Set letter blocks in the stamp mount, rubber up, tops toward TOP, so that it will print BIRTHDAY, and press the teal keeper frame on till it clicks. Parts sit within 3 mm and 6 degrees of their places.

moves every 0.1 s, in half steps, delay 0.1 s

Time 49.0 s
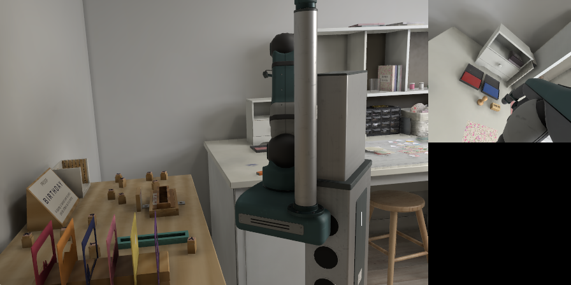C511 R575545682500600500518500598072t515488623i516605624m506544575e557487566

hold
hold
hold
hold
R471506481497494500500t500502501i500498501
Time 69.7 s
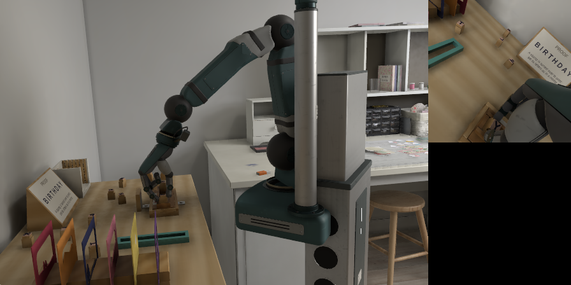C511 R461583497525597499404524483010t515530624i515564625m506545563e547478527

Ri500503500
hold
Rt500498500m500499503
R500496500i500501500m500500506
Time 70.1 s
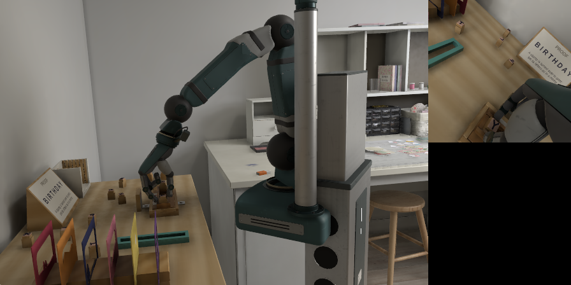C511 R461583497525597499404524483013t515528624i515567625m506545564e547478527

R500472503t500498500m500500506
R498448511503498497500m500501504
R486450547511492491500m500500502
R472466586518484484500t500497500i500503500m500500502
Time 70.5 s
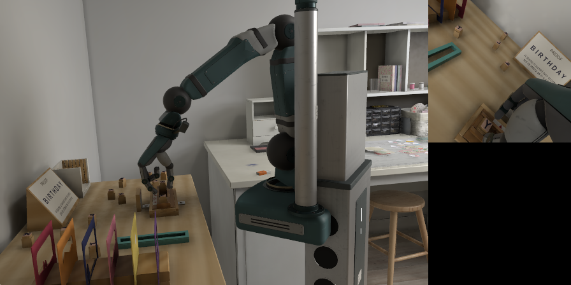C511 R460575501527596503405527482015t515526624i516568625m507545570e549478528

R463486610520480478500m500500502
R463498619519478477500m500500502
R463508622515476475500
R463514622510476474500m500499501
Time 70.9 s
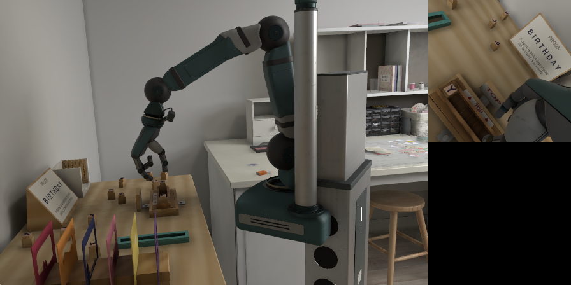C511 R453573524540589520415545472019t515524624i516571625m507545572e537479528

R466522619506476476500m500499501
R468530610502476477500
R476534584501480482500m500500501
R485536557500486489500
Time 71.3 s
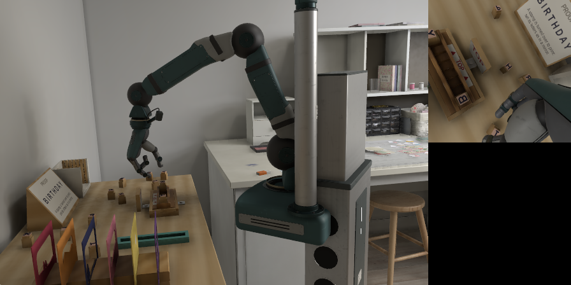C511 R447578546551581530429559461019t515523624i516571625m507544573e520484533

R492524529500492494500
hold
hold
hold
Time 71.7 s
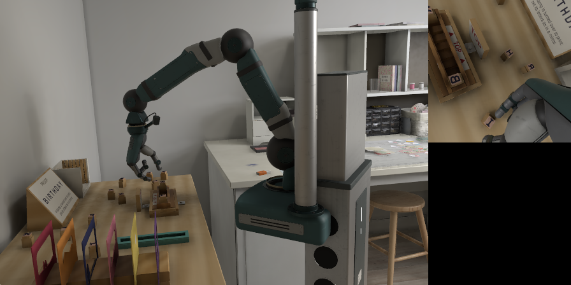C511 R446581550552580531432560459019t515523624i516571625m507544574e517485535

R501522499500498500500
R500542497500496500500
R499546499
R500534500
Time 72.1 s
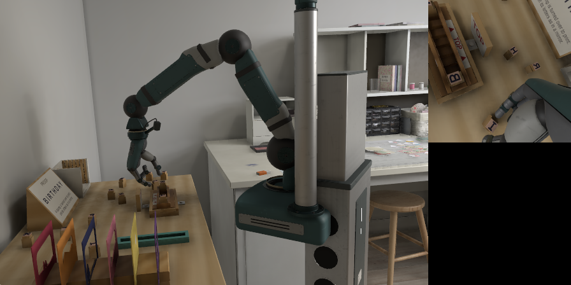C511 R446588550551580532433560457019t515523624i516571625m507544574e514486535

R501520501
hold
Ri499503501
Rt500504500i499499501
hold
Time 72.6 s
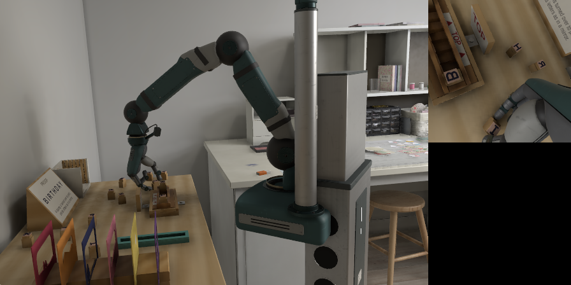C511 R446590550551580532432560457017t515523624i516567624m507544574e513487535

Ri499498501
Rt500503500i500502500
Rt500503500
Rt500502500i500498500
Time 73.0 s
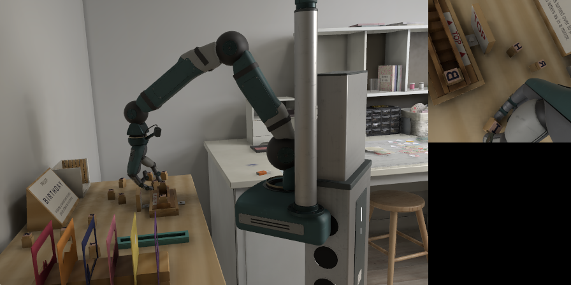C511 R446590550551580532432560457012t515527624i515565625m507544574e513487535

Rt501506499i501494499m500500498
Rt501509498i501490498m500500497
Rm500500497
R501496499t501510498i501491498m500500497
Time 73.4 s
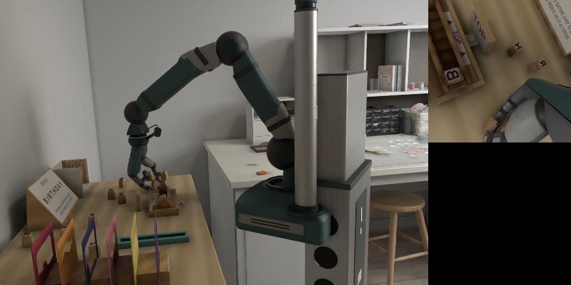C511 R446590550551580532432560458010t515528624i516563625m507544571e513487535

R500494500m500500497
R500494500t501510497i501493498m500500497
R500496500m500500497
R500494500
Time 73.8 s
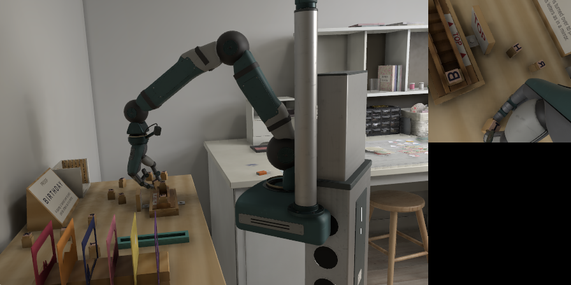C511 R446589550551580532432560457008t515530624i516561624m507544568e514487535

R500492500m500500497
R500492500
R500494500t500507498i501493498m500500497
R500496500
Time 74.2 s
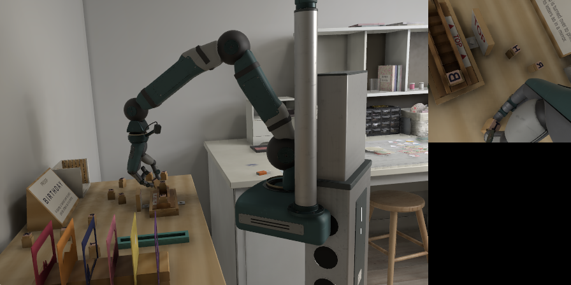C511 R446588550551580532432560457008t516530623i516562625m507544565e514486535

hold
hold
hold
R505476489500506506500t500506499i501494498m500501499
R512452473502514513500t500505499
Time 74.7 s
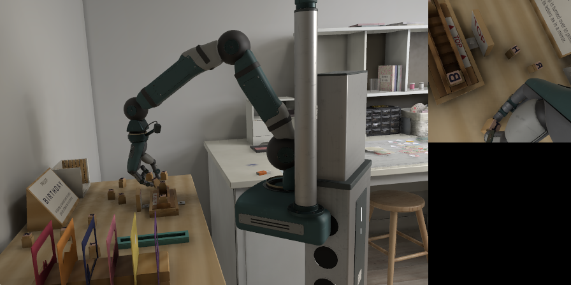C511 R446587549551580532432560458008t515530623i516562625m507544563e516485534

R525434447501526525500i501495499
R534432425498536534500t500505499i500496499
R541438415491540538500
R540452419487538537500t501504499m500500501
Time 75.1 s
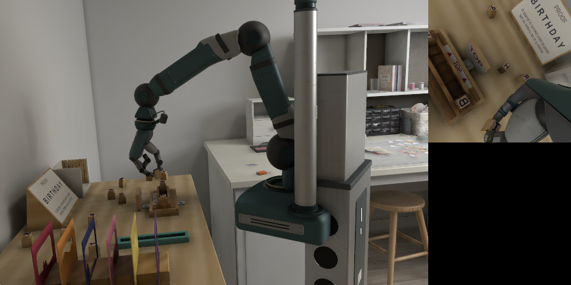C511 R451574537540589522414544474009t515530624i516562625m507545562e539479529

R532474434487530529500i501496499
R521494451489520520500
R509512473493510510500
R504520487t500505499i500495499
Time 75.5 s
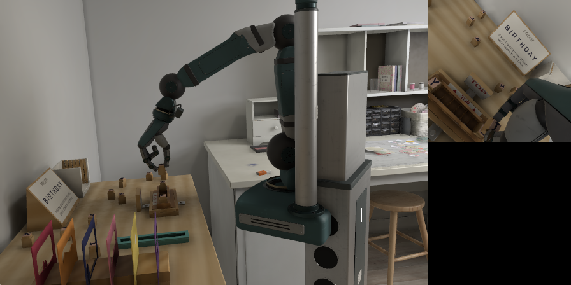C511 R457570524524597508404525488009t515530624i516562625m507545563e553478528

R501520496
R500518497
R500512500m500499501
R500506500
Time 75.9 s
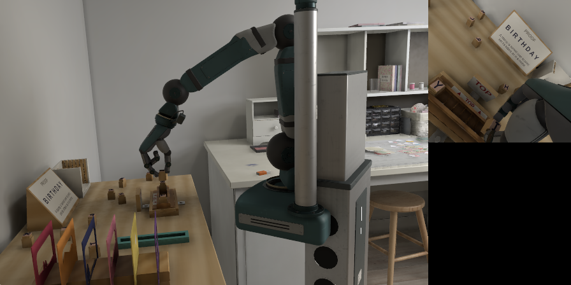C511 R457574524524597507404525489009t515530624i515562625m507545563e551478528

R500502500
hold
hold
hold
R500512500
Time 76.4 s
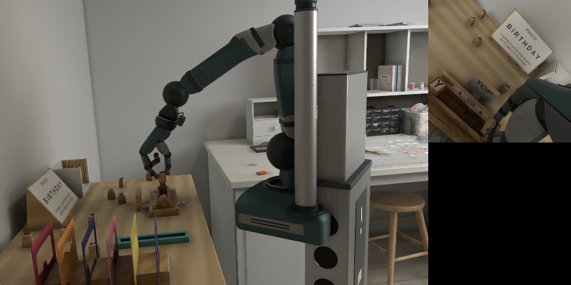C511 R457575524524597508404525489008t515530624i515562625m507544564e551478528

R497524500
R497528500
R500524500
R501518501
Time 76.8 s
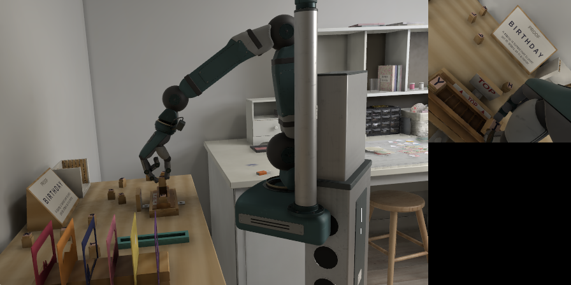C511 R456579524524597508404525489008t515530624i515562625m507544564e548478528

R500514500500500503500
R500512500
R500510500
R500508500
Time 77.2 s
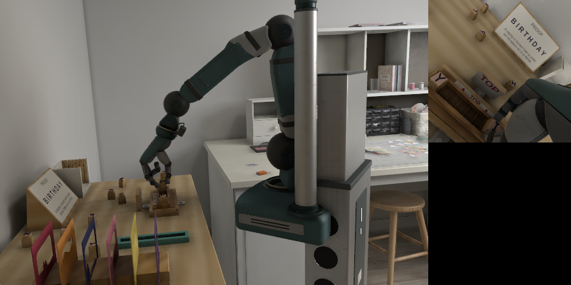C511 R457582524523597508404524489008t515530624i515562625m507544564e547478528

R500506500
R500504500
hold
hold
R500500500 B500500500
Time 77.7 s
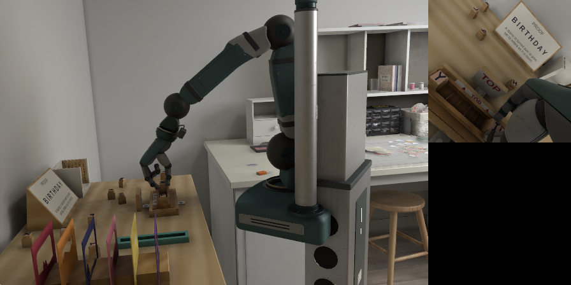C511 R456583524523597508403523489008t515529624i515561625m507544564e547478528

hold
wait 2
Rt500503499i500497499
Rt500501500i500499500
Rt500498500i500502500
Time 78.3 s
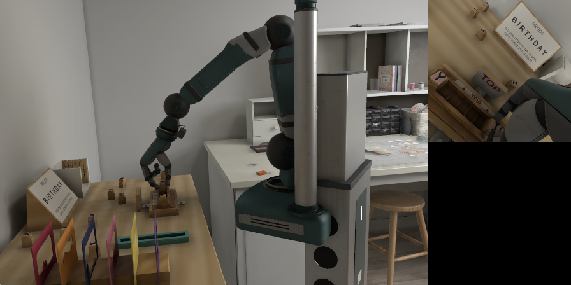C511 R456583524523597508404524489009t515529624i515561625m507544564e547478528

Rt500496500i500504500
Rt500497500
Rt500499500
R500490500i499503500m500500501
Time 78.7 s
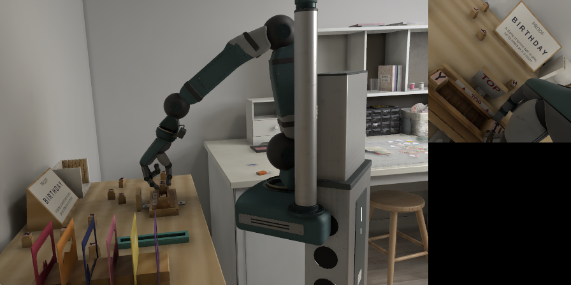C511 R456583524523597508404524489013t515526624i516564625m507544564e547478528

R499466501501500499500i499503500m500499505
R479450505501500493500m499499507
R435458511502500480500t500499500m500498504
R394480516502498472500t500497500i500503500m500499503
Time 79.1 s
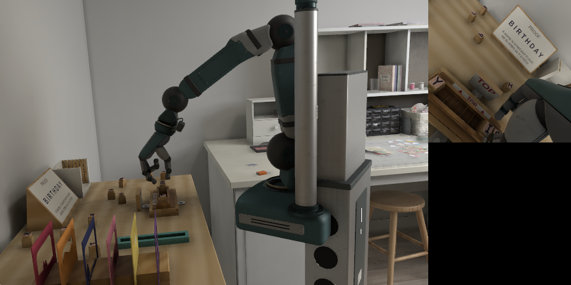C511 R454576524526596508404527489014t515526624i515568625m506543570e542478528

R375500520503496467500m500500502
R378510520502496469500
R382518521502496469500m500501502
R396526518501498473500
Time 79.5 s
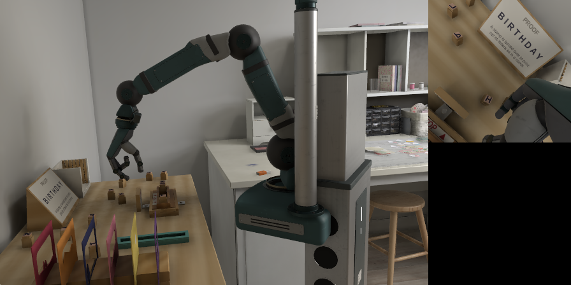C511 R429575528548587510414549487018t515523624i515570625m507542572e508489529

R423532512499498480500m500501502
R452528507500498489500
R480516503
hold
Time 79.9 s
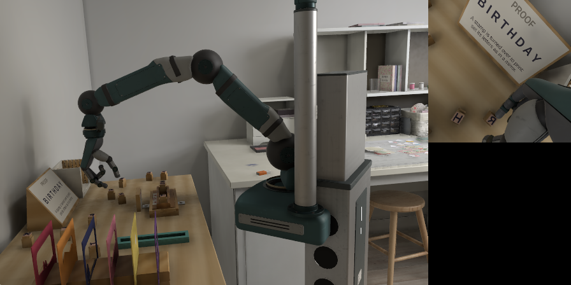C511 R415581531560579511422561486019t515523624i515571625m507543574e492501530

hold
R500498500
R500508500
R501528499
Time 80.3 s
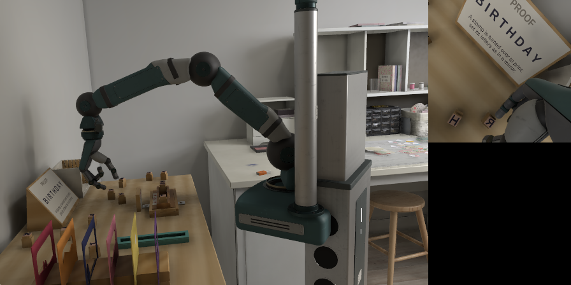C511 R415581531559580511421560486019t515523624i515571625m507543574e492501530

R500544497500498500500
R499542499
R500530500
R501514501
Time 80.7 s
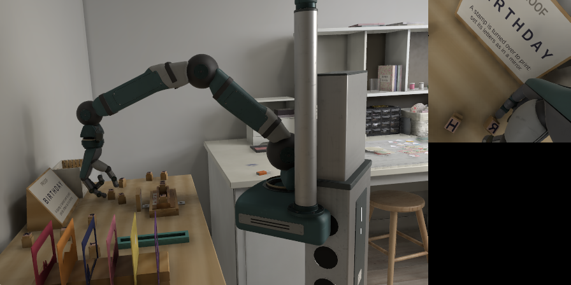C511 R415589531559580511422560485019t515523624i515570625m507543574e490503530

Ri500502501
hold
Rt501504500i500499501
Ri500498501
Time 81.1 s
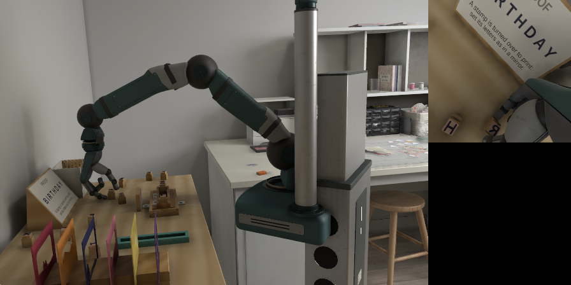C511 R415590531559580511421560485016t515524624i515567625m507543574e490503530

Ri499498501
Rt500504500i500502500
hold
Rt500502500i500497500
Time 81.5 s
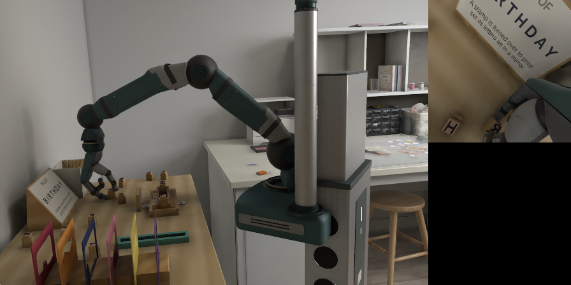C511 R415590531559580511421560485012t515527624i516565625m507544574e490503530

Rt500505499i500493499m500500498
Rt500509498i501490498m500500497
R500500500m500500497
R500496500t501511497i502490497m500500497
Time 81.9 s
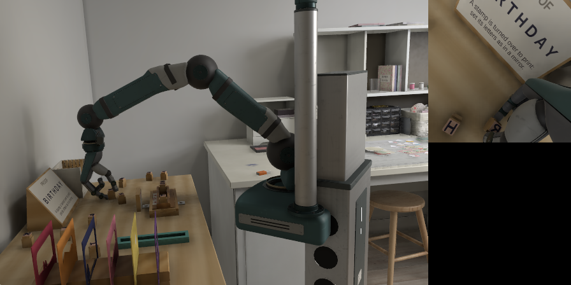C511 R415590531559580511422560485010t515528624i515563625m507544571e490503530

R500494500m500500497
R500494500i501492498m500500497
R500494500m500500497
R500494500
